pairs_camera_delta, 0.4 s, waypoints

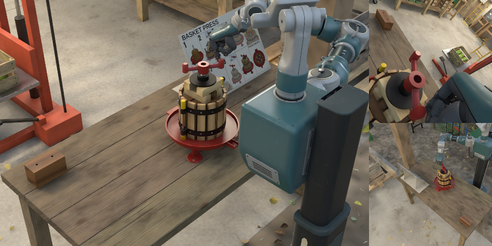R 119 -218 1863, 0 80 59, -96 -17 23, 0, tips 21 44 80, 17 49 125, 6 43 74, -10 41 66, -22 39 60. Base. Camera 1258, 0 -80 -59

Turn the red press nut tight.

position x=-21 y=+48 z=-63 rotation rx=-0.3 ry=+0.1 rz=-0.3 thumb thumb_x=+0 thumb_y=+1 thumb_z=+1 index index_x=+0 index_y=-1 index_z=+0 middle middle_x=+0 middle_y=+0 middle_z=+1 ring ring_x=+0 ring_y=+0 ring_z=+0 little little_x=+0 little_y=+0 little_z=+0 | base forward=+0 left=+0 turn_left=+0.0
